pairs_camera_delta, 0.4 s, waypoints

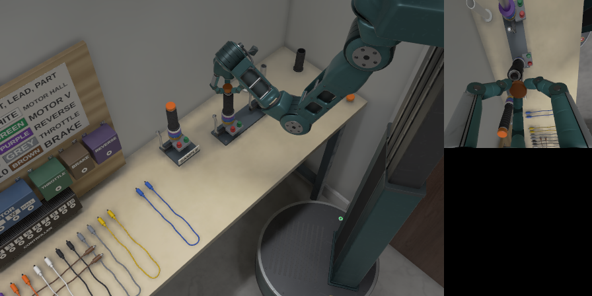R 18 -196 1449, -1 48 87, 3 87 -48, 25, tips 0 -20 151, 18 10 151, -19 11 151. Base. Camera 1338, -1 -57 -82

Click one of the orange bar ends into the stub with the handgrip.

position x=+2 y=-5 z=+6 rotation rx=+1.5 ry=-0.4 rz=+0.3 grip=-14 thumb thumb_x=+0 thumb_y=+21 thumb_z=-11 index index_x=-28 index_y=-16 index_z=-18 middle middle_x=+30 middle_y=-17 middle_z=-20 | base forward=+0 left=+0 turn_left=+0.0
